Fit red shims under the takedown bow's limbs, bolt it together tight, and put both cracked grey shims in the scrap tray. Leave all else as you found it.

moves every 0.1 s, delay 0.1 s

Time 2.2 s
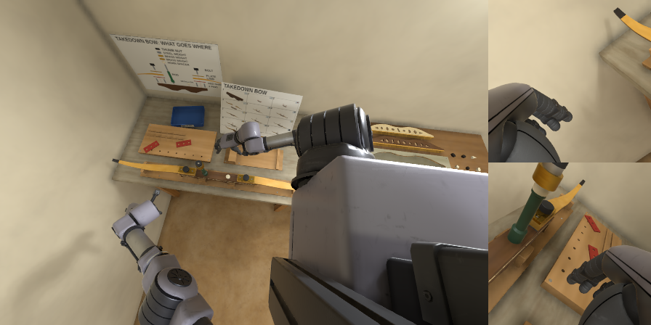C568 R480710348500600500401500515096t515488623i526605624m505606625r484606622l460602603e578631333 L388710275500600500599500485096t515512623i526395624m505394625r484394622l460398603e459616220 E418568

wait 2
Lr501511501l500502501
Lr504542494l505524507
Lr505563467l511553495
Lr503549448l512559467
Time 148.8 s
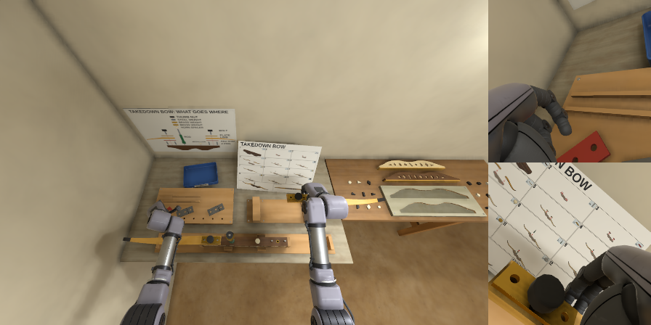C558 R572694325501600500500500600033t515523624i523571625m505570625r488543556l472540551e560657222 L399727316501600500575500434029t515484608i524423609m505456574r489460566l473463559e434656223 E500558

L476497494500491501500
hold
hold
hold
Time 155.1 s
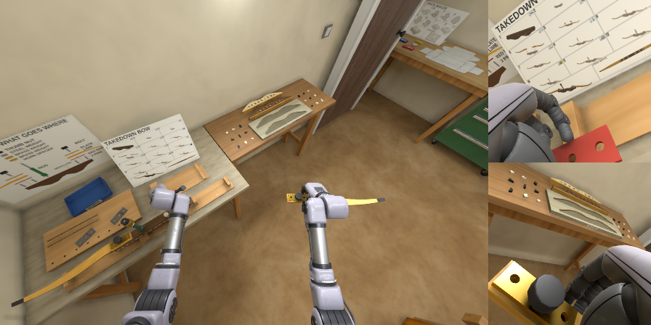C558 R576692318500600500501500600033t515523624i523571625m505570625r488543556l472540551e562655216 L416702325500600500571500430018t515476608i523432610m505455564r488458557l472461552e445653228 E500558

hold
hold
hold
hold
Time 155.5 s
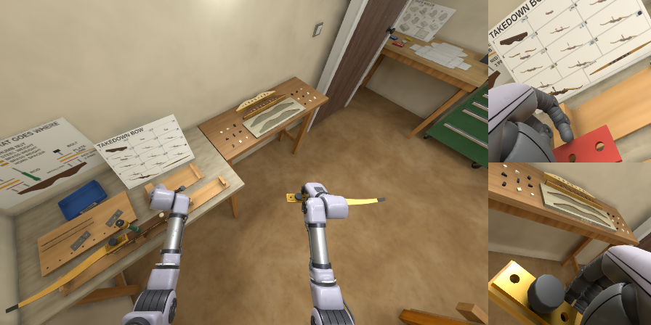C558 R567688323500600500500500600033t515523624i523571625m505571625r488543556l472540551e555652220 L408698328500600500572500431018t515476608i523432610m505455564r488458557l472461552e438649230 E500558

hold
hold
L504515501500501500500
L508530502
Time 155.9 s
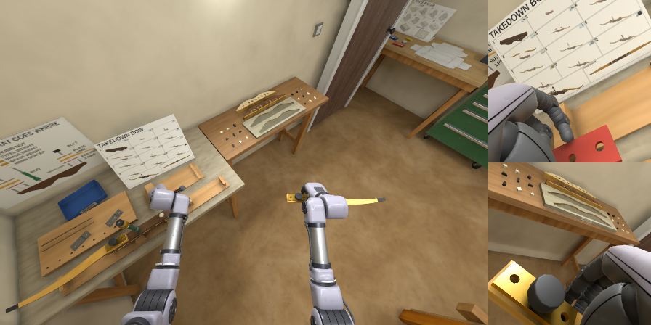C558 R568688323501600500501500600033t515523624i523571625m505571625r488543556l472540551e555652220 L408700328500600500571500430018t515476608i523432610m505455564r488458557l472461552e439649230 E500558

L508532501
L504525501
L500514500
L500505500
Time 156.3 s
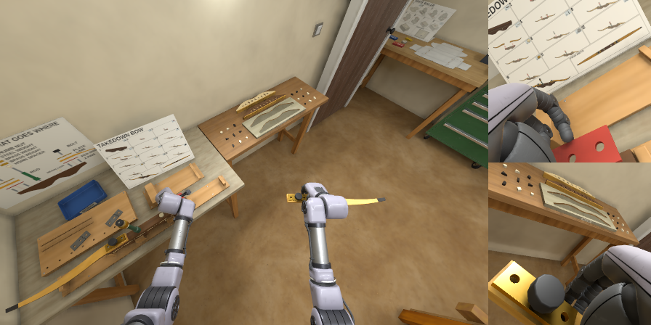C558 R568688322501600500501500600033t515523624i523571625m505571625r488543556l472540551e555652220 L411711329500600500571499430018t515476608i523432610m505455564r488458557l472461552e440649232 E500558

hold
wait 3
L499500501
hold
hold
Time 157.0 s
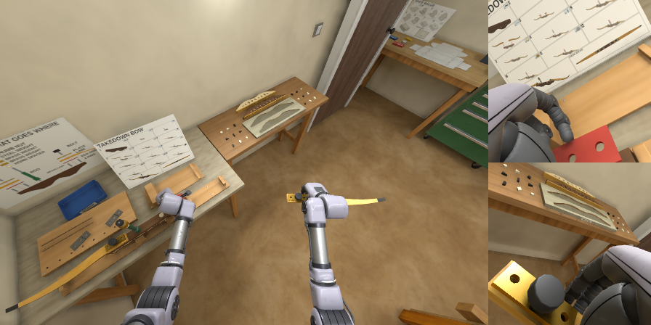C558 R568688323501600500501500600033t515523624i523571625m505571625r488543556l472540551e555652220 L410711329500600500571500430018t515476608i523432610m505455564r488458557l472461552e440649232 E500558

hold
L504504497
L508508495
L507510495
L504509497
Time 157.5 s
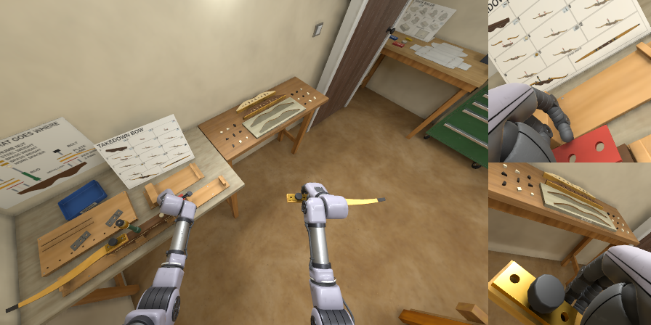C558 R568688322501600500501500600033t515523624i523571625m505571625r488543556l472540551e555652220 L412713327500600500571500430018t515476608i523432610m505455564r488458557l472461552e441649231 E500558

L501508499501500501500
L501509500
L500509500
L500507501
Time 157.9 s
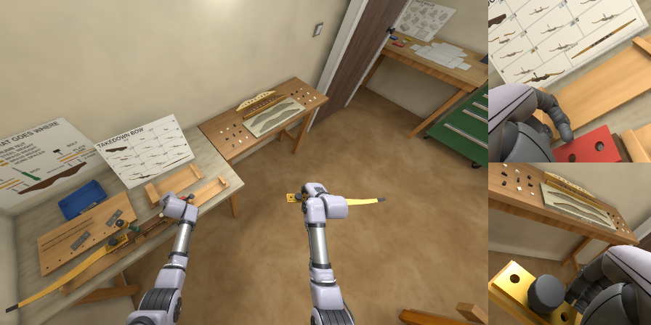C558 R568688322501600500501500600033t515523624i523571625m505571625r488543556l472540551e555652220 L413717327499600501571501430018t515476608i523432610m505455564r488458557l472461552e442649231 E500558

L500504500
hold
hold
Rt503519495i500491498 L500503500
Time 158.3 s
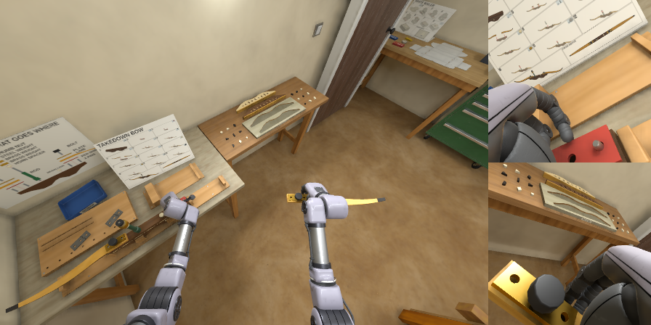C558 R568688322501600500501500600033t515523624i523571625m505571625r488543556l472540551e555652220 L413719327499600501571501430018t515476608i523432610m505455564r488458557l472461552e442649232 E500558

L500506500
L500506500
L500505501i500503499
L500503501t500499500i500501500
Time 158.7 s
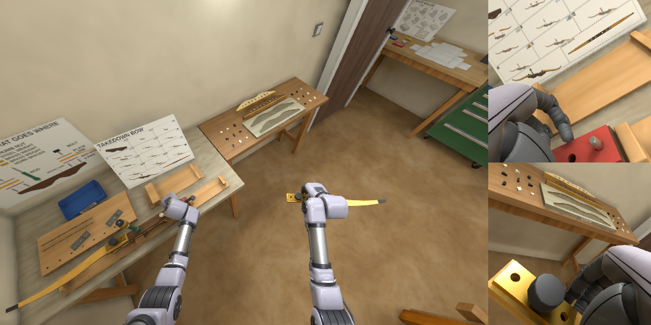C558 R568688322501600500501500600033t516523624i523571625m505570625r488543556l472540551e555652220 L413721327499600501571501430018t515476608i523432610m505455564r488458557l472461552e442648232 E500558

Lt500501500i500499500
hold
Lt500501500i500498500
Rt501520495i500490498 Lt500502500i500498500
Lt500504500i500497500
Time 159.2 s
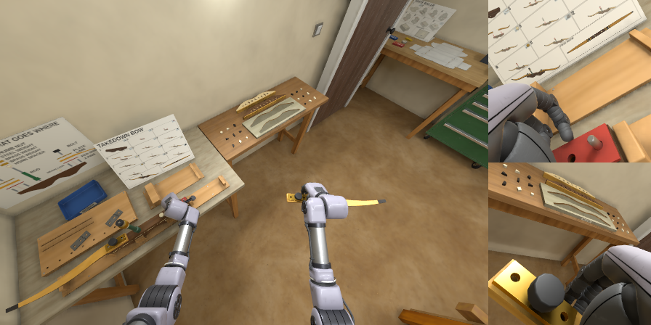C558 R568688322501600500501500600033t516523624i523571625m505570625r488543556l472540551e555652220 L413721327499600501571501430020t515477608i523430610m505455564r488458557l472461552e442648233 E500558

Lt500505500i500495500m500501503r500501503l500501502
Lm500501506r500501505l500501504
Li500497500m500501507r500502506l500501505
Lt501501500m500500506r500501505l500501504
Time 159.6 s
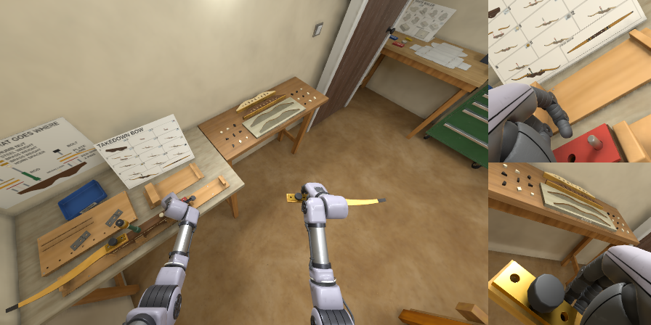C558 R568688322501600500501500600033t516523624i523571625m505570625r488543556l472540551e555652220 L413721327499600501571501430027t515482608i523425610m505456569r488459561l473462555e442648233 E500558

Lt501500500m500500504r500501504l500501503
L500498500t500501500i500499500
L500486500t500501500
Rt501519495i500491498 L500473499m500500501
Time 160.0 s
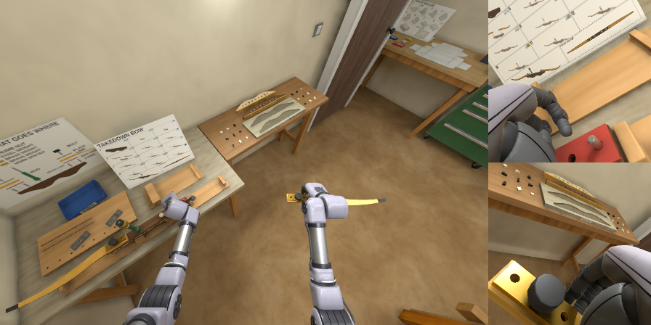C558 R568688323501600500501500600033t516523624i523571625m505570625r488543556l472540551e555652220 L413720327499600501571501430028t515483608i524424610m505456574r489460565l473463559e442649232 E500558

L501469493499502500500
L502471484499505500500
L504478468500510500500
L506484454500514499500
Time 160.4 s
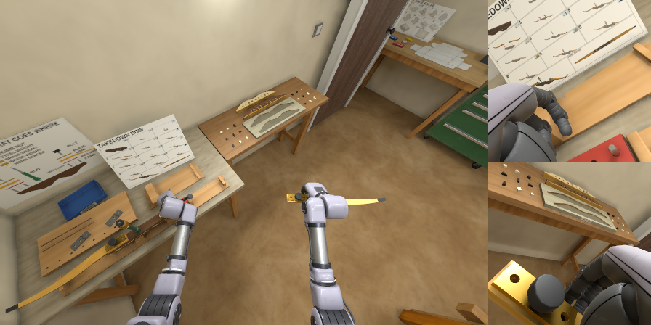C558 R568688323501600500501500600033t515523624i523571625m505571625r488543556l472540551e555652220 L413708322499600501568501426029t515484608i524424610m505456574r489460566l473463559e442652221 E500558

L507486445499516499500
L506486446500517500500
L506487447500517500500
L506488450500515500500
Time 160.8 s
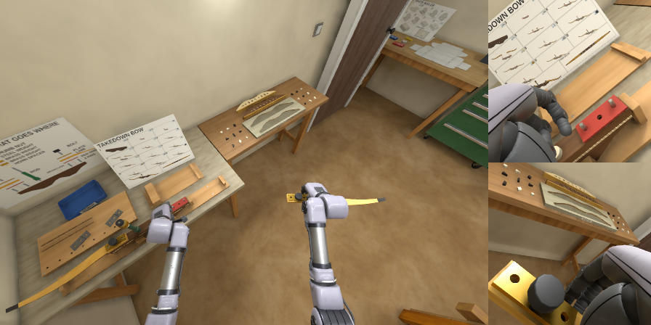C558 R568688323500600500501500600033t515523624i523571625m505571625r488543556l472540551e555652220 L416701300500600501548501412029t515484608i524424610m505456574r489460566l473463559e439652194 E500558

L504492469499510500500
L501497489
hold
hold
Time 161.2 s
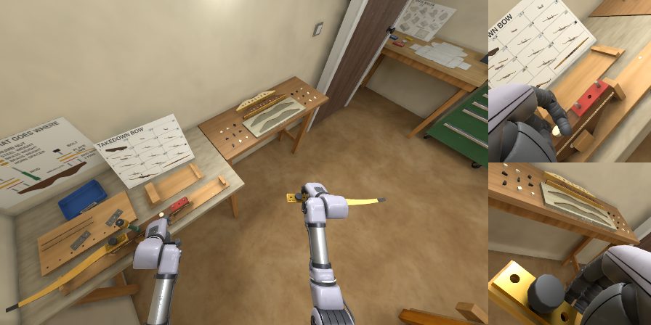C558 R568688323501600500501500600033t515523624i523571625m505571625r488543556l472540551e555652220 L417698289499600500538501407029t515484608i524424610m505456574r489460566l473463559e437651186 E500558

hold
hold
L500500500 B501501503
B501503511
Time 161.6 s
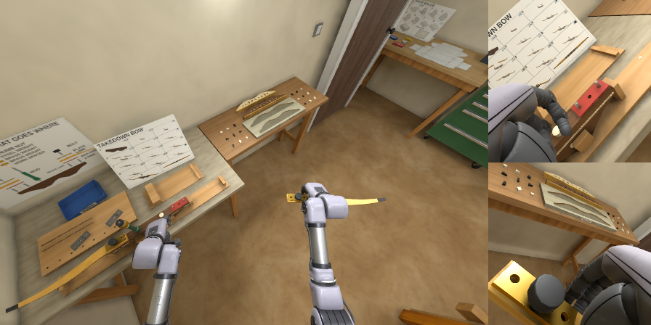C558 R568688323501600500500500600033t515523624i523571625m505571625r488543556l472540551e555652220 L417698289500600500538500407029t515484608i524424610m505456574r489460566l473463559e437651186 E500558

B502506522
B503510533
B505513544
B505516555
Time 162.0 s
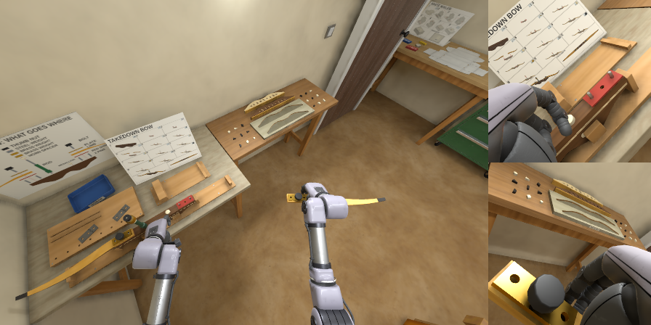C558 R566692324501600500496500600033t515523624i523571625m505571625r488543556l472540551e556655223 L417702285500600500541500409029t515484608i524424610m505456574r489460566l473463559e441655182 E500558

B506518564
B506520569
B507521574
B507522577
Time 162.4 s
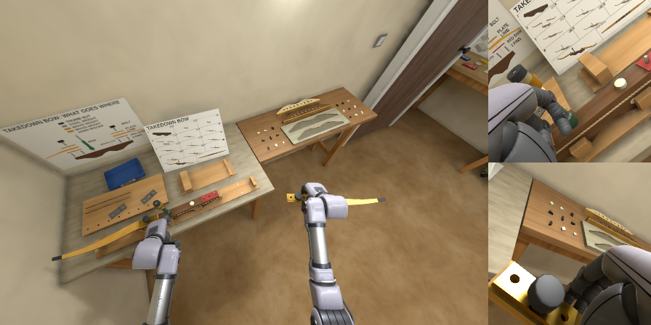C557 R559690328501600500495500600033t515523624i523571625m505571625r488543556l472540551e550653226 L411700286500600500543500410029t515484608i524424610m505456574r489460566l473463559e436653182 E500558

B507523580
B507523579
B506522577
B506521573
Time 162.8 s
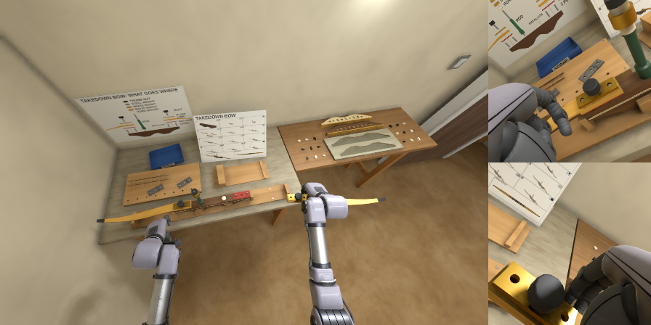C558 R559691326501600500495500600033t515523624i523571625m505571625r488543556l472540551e550655224 L411701283500600500543500410029t515484608i524424610m505456574r489460566l473463559e436654180 E500558

B506519568
B506517560
B505515553
B504512541
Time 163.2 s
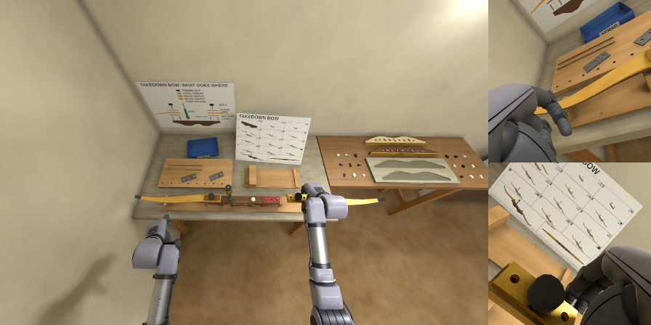C558 R562690324501600500496500600033t515523624i523571625m505571625r488543556l472540551e553653222 L413700284500600500542500409029t515484608i524424610m505456574r489460566l473463559e437653181 E500558

B503508530
B502505520
hold
hold
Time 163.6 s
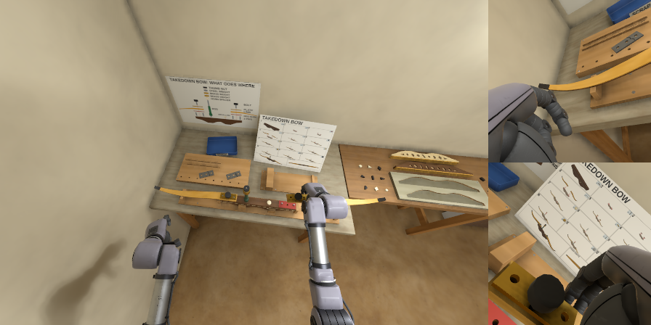C558 R566691320501600500500500600033t515523624i523571625m505571625r488543556l472540551e555655217 L416702285500600500538500408029t515484608i524424610m505456574r489460566l473463559e437654182 E500558

hold
hold
hold
hold
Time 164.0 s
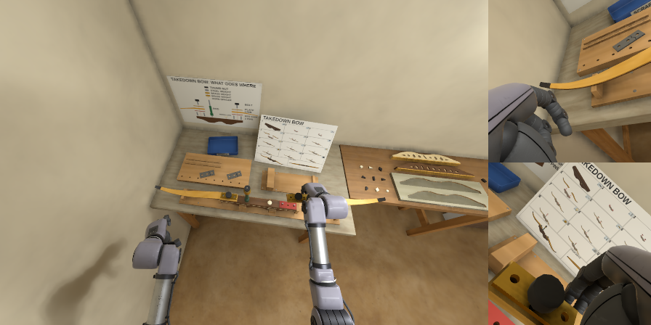C558 R570691321501600500501500600033t515523624i523571625m505571625r488543556l472540551e557654218 L419701288500600500537500407029t515484608i524424610m505456574r489460566l473463559e439653185 E500558

hold
R494513506500504500500
R489526511500509500500
R487531512500510501500
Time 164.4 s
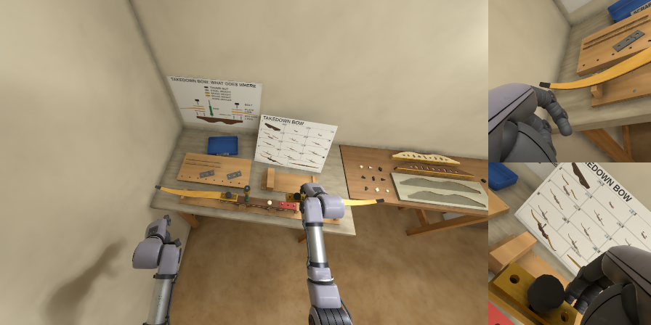C558 R568696323500600500507500600033t515523624i523571625m505571625r488543556l472540551e553654220 L419701288499600500537500407029t515484608i524424610m505456574r489460566l473463559e439653185 E500558

R490529510501508500500
R495528506
R497525502500502500500
R499515500
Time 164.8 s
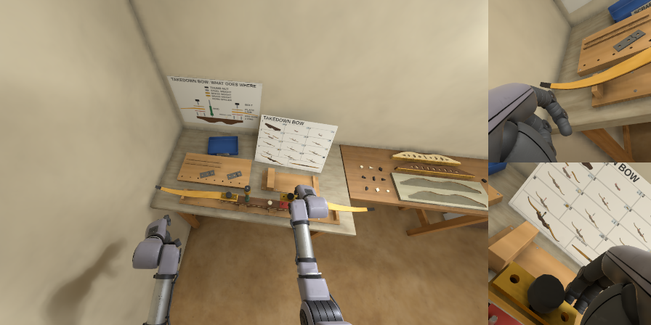C558 R565708326500600500514500599033t515523624i523571625m505571625r488543556l472540551e550653222 L419701288499600500537500407029t515484608i524424610m505456574r489460566l473463559e439653185 E500558

R500504500
hold
hold
R503504496
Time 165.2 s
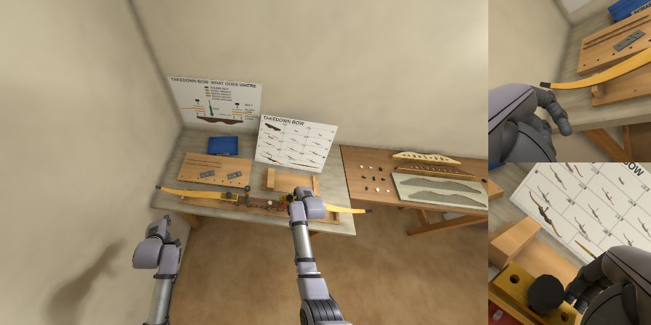C558 R565710326500600500515500599033t515523624i523571625m505571625r488543556l472540551e550653222 L419701288500600500537500407029t515484608i524424610m505456574r489460566l473463559e439653185 E500558

R505509491501499500500
R505512491
R503510494t503519496i500490498m499490497
R502508498
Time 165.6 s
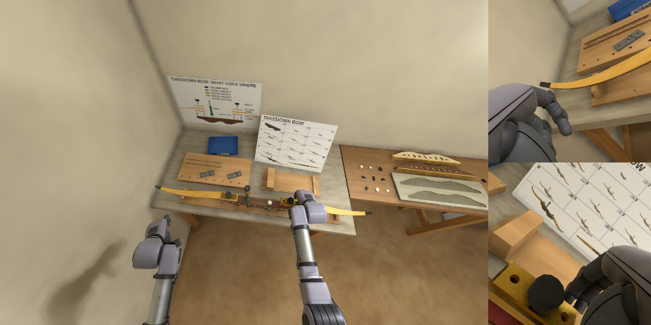C558 R567714322500600500514500599033t515523624i523571625m505571625r488543556l472540551e551654219 L419701288500600500537500407029t515484608i524424610m505456574r489460566l473463559e439653185 E500558

R501507500
R500507500
R500505500t501517496i500492498m499492497
R500504500t501515496i500493498m499493497
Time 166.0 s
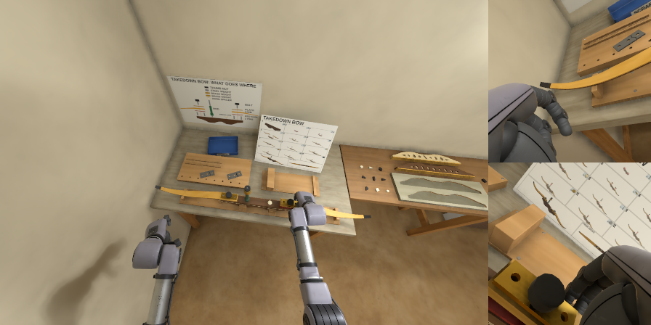C558 R567717322500600501514499599033t516522625i523570625m505570625r488543556l472540551e552654220 L419701288500600500537500407029t515484608i524424610m505456574r489460566l473463559e439653185 E500558

Rt501514497i500494499m499494498
Rt501517496i500493499m499493498
Rt502525493i500490498m499490497
R499502499t502528492i500488497m499488496
R499496499i500488497
R500490500t502526492i500488497m499489496
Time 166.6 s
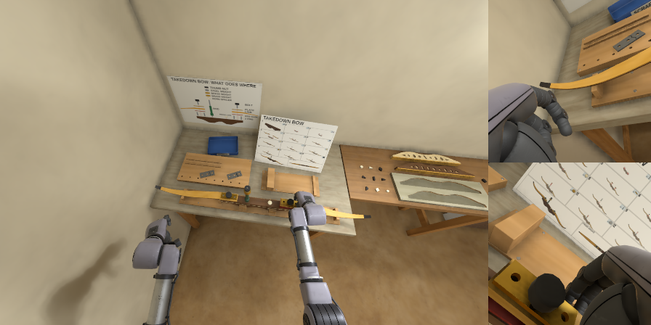C558 R567717322500600501514499599032t516523624i523570625m505570625r488543556l472540551e551654219 L419701288500600500537500407029t515484608i524424610m505456574r489460566l473463559e439654185 E500558

R500485501t502524493i500489497m499489496
R499484503t502522494i500490498m499490497
R496487508t501520495i500490498m499490497
R494491512t501519495i500491498m499491497
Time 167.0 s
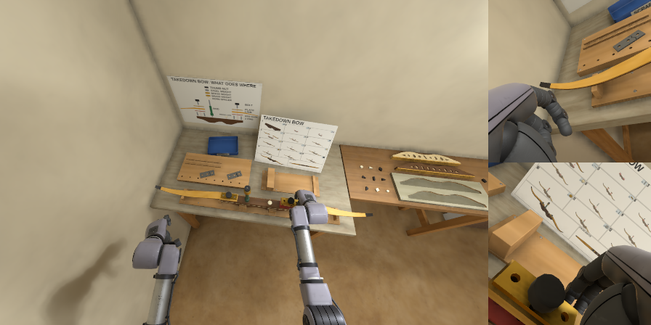C558 R566711323500600501514499599032t516523624i523571625m505570625r488543556l472540551e551654220 L419701288500600500537500407029t515484608i524424610m505456574r489460566l473463559e439653185 E500558

R496495510t501518496i500491498m499491497
Rt501516496i500492498m499492497
R500499500i500492498m499492497
Rt501515497i500493499m499493498
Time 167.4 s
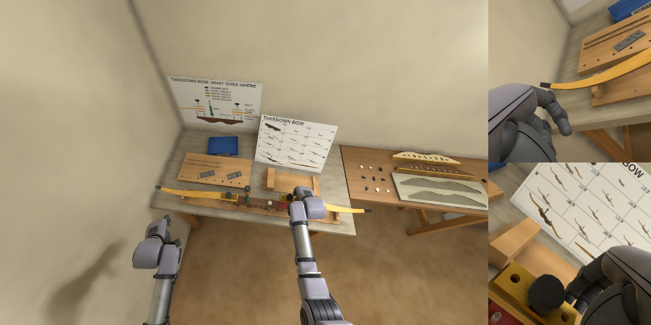C558 R565710326500600500514500599033t515523624i523571625m505570625r488543556l472540551e550653222 L419701288500600500537500407029t515484608i524424610m505456574r489460566l473463559e439653185 E500558

Rt502517496i500492498m499492497
Rt502520495i500491498m499490497
R500500499t502519495i500491498m499491497
Ri500491498m499491497
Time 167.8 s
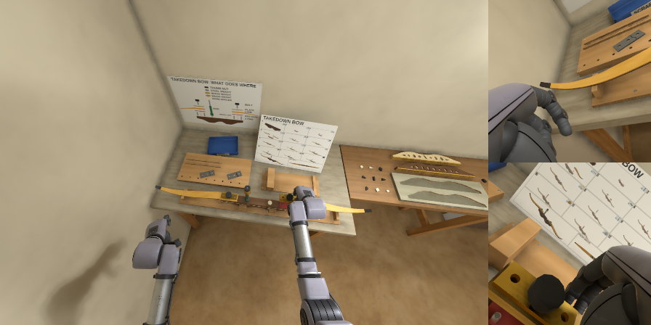C558 R565710326500600501514499599033t515523624i523570625m505570625r488543556l472540551e550653222 L419701288500600500537500407029t515484608i524424610m505456574r489460566l473463559e439653185 E500558

Ri500491498m499491497
hold
Rt502521495i500490498m499490497
hold
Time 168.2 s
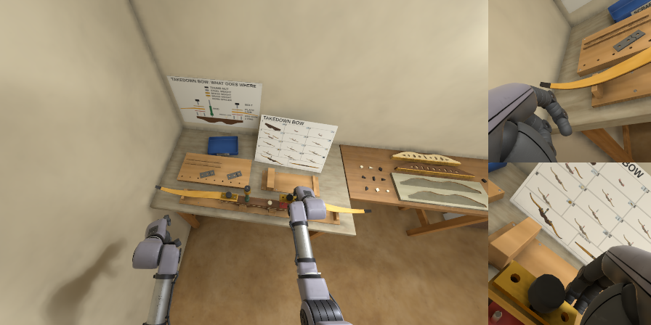C558 R565710326500600501514499599033t515523624i523571625m505570625r488543556l472540551e550653222 L419701288500600500537500407029t515484608i524424610m505456574r489460566l473463559e439653185 E500558

R502501498i500490498m499490497
R504505494t502519495i500490498m499490497
R505509492i500491498m499491497
R504510492499500500500t501517496i500491498m499491497
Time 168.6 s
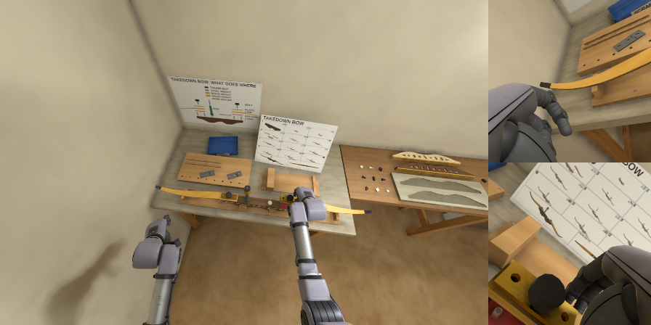C558 R566711324500600501514500599033t515523624i523571626m505571626r488543556l472540551e551654220 L419701288500600500537500407029t515484608i524424610m505456574r489460566l473463559e439653185 E500558

R503508495i500492498m499491497
R501507498t501516496i500492498m499491497
R500506500i500492498m499492497
R500505500
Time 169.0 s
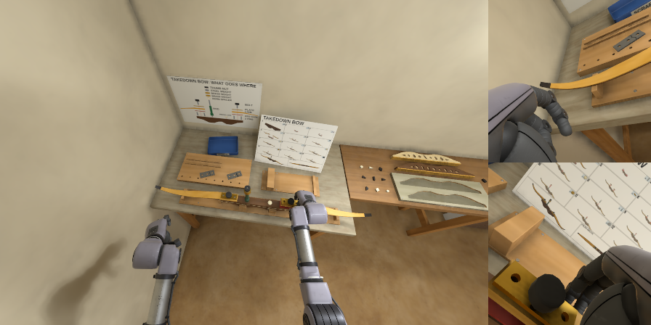C558 R567715322500600500514500599033t515523624i523571625m505571626r488543556l472540551e552654220 L419701288500600500537500407029t515484608i524424610m505456574r489460566l473463559e439653185 E500558

R500503500t502518495i500491498m499491497
R500501500t502520495i500490498m499490497
Rt502521495i500490498m499489497
R500500500t502522494i500489497m499489496
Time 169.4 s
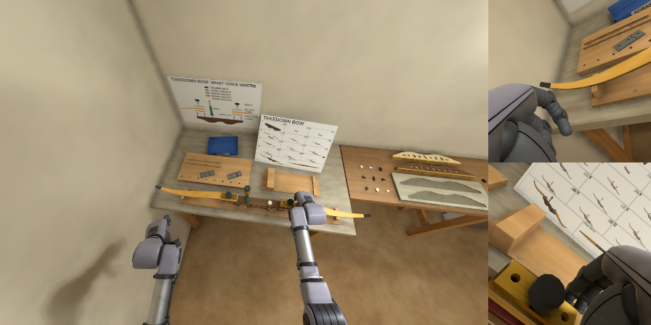C558 R567717322500600500514500599032t515523624i523571625m505570625r488543556l472540551e552654220 L419701288500600500537500407029t515484608i524424610m505456574r489460566l473463559e439653185 E500558

Ri500489497m499489496
Rt502521495i500490498
R501500500i500490498m499490497
hold
R501500501
Rt501519495i500491498m499490497
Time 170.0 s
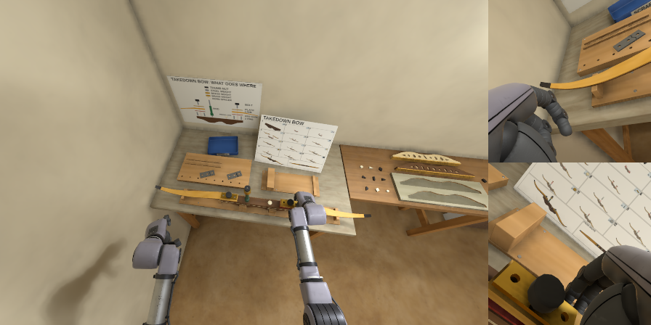C558 R567717322500600500514500599032t515523624i523571625m505570625r488543556l472540551e552654220 L419701288500600500537500407029t515484608i524424610m505456574r489460566l473463559e439653185 E500558

R500500501t501517495i500491498m499491497
R499500501t501517496i500492498m499492497
Rt501516496i500492498m499492497
Rt502520495i500491498m499490497
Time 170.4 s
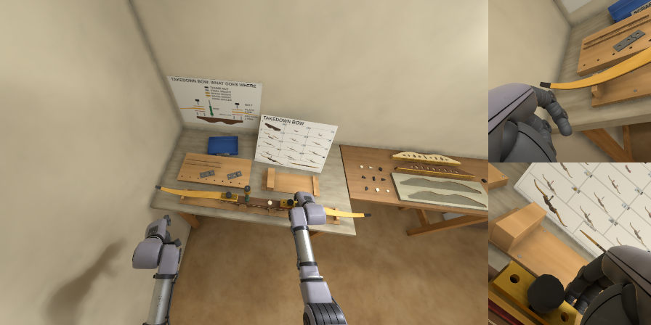C558 R567717322500600500514500599033t515523624i523571625m505570625r488543556l472540551e552654220 L419701288500600500537500407029t515484608i524424610m505456574r489460566l473463559e439653185 E500558

R500500500t502522494i500490498
R500500499t502523494i500489498m499489497
Ri500489498m499489496
Rt502522494i500489497m499489496
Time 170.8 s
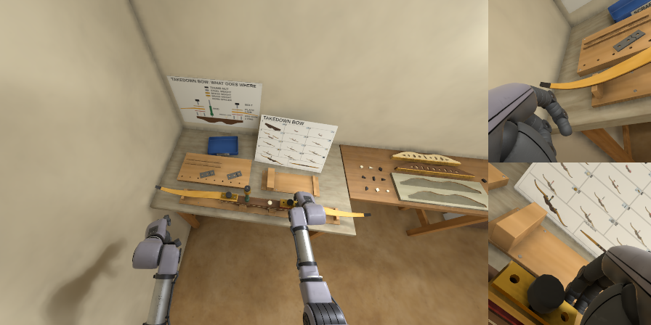C558 R567717322500600500514500599032t515523624i523571625m505571626r488543556l472540551e552654220 L419701288500600500537500407029t515484608i524424610m505456574r489460566l473463559e439653185 E500558

R501500500t502520495i500490498
R501500501t502519495i500491498m499490497
R500500501t502518495i500491498m499491497
Rt502518496i500491498m499491497
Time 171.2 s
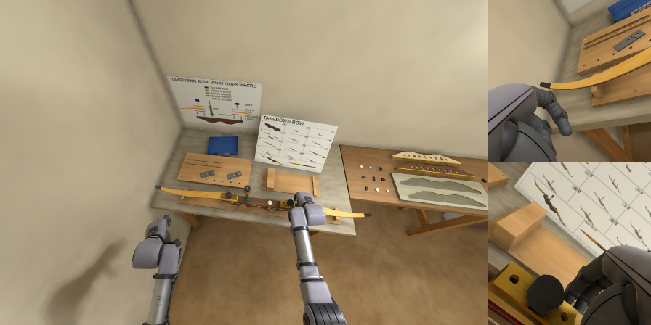C558 R567718322500600500514500599033t515523624i523571625m505570625r488543556l472540551e552654220 L419701288500600500537500407029t515484608i524424610m505456574r489460566l473463559e439653185 E500558

Ri500491498m499491497
hold
hold
hold
